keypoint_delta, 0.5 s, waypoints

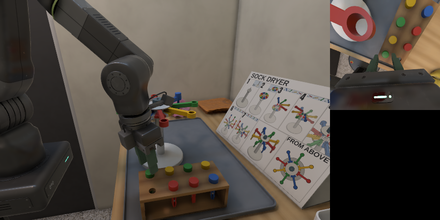R -55 284 367, 11 99 9, 63 0 -78, 38. Base. Camera 396, -1 36 93, 100 4 0

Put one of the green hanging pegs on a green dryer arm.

R499523501524500470477499529
